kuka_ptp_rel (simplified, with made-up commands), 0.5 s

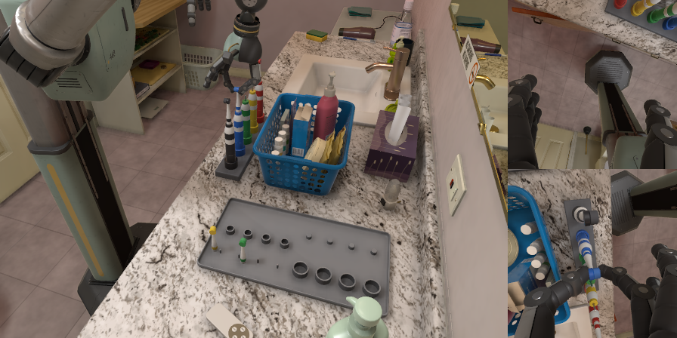R joints 131 17 -116 107 -64 42 15, 444 -50 234, -16 3 -99, -95 28 16, 6, tips 0 -11 143, 23 78 145, 0 13 146, -23 78 145. L joints 159 49 -107 140 -80 56 -91, 300 207 345, 0 0 -100, 0 -100 0, 126, tips 0 76 145, 23 -74 147, 0 -74 147, -23 -74 147. Torso joints 760. Base. Camera 539 -893 670, -5 76 -64, 100 6 0

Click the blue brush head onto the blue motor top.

R: PTP_REL {A1 1.14, A2 0.34, A3 0.81, A4 0.10, A5 -0.70, A6 1.12, A7 -0.03}
R: GRIP(0.0)
L: PTP_REL {A1 0.18, A2 0.14, A3 0.18, A4 0.26, A5 0.05, A6 0.19, A7 0.24}
